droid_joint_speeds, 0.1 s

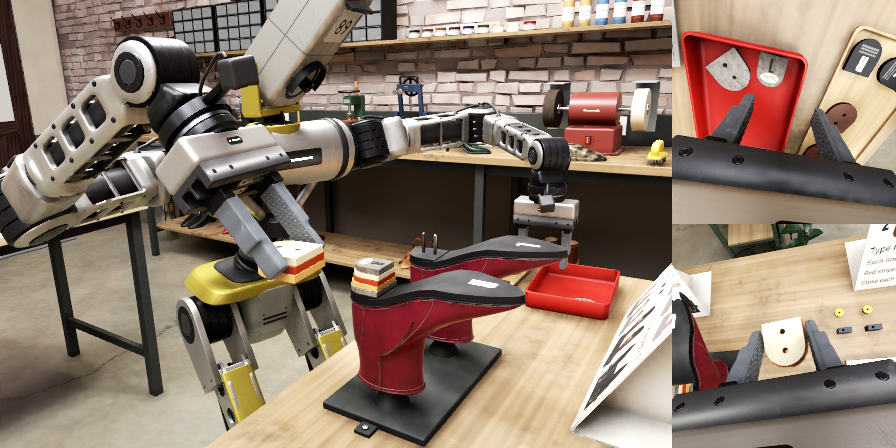R joints 91 57 -59 83 -96 79 2, 586 -320 311, 62 25 -74, 39 -92 0, 48. L joints 110 78 -115 108 92 -83 -41, 390 385 86, 1 0 -100, -94 -33 -1, 66. Torso joints 331. Base. Camera 982 -568 462, -77 58 -26, 61 79 -4

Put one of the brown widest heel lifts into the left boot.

[0.00, 0.00, 0.00, 0.00, 0.00, 0.00, 0.00, 0.68, -0.03, 0.34, 0.13, 0.51, -0.12, -0.15, 1.85, 0.40, 0.000, 0.000, 0.000, 0.00]
